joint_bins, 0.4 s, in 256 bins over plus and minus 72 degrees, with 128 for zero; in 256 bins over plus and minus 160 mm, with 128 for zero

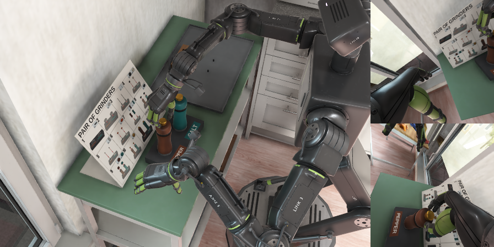R joints 89 10 -90 79 76 -56 22, 540 98 995, 1 -2 -100, 63 78 -1, 33, tips 15 22 125, 24 70 126, 6 71 126, -10 40 66, -21 39 59. L joints 32 59 -9 114 56 -90 25, 475 369 1024, 0 0 -100, -100 0 0, 96, tips 15 12 123, 21 -106 124, 4 -106 125, -13 -107 122, -28 -104 102. Torso joints 437. Base. Camera 260 935 2085, 15 -60 -78, -97 -23 0

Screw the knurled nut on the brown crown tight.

121 118 142 93 174 110 24 89 128 128 128 128 128 128 128 128 128 128 128 128 128 128 128 128 128 128 128 128 128 128 255 128 128 128 128 128 128 128 128 128 128 128 128 128 128 128 128 128 128 128
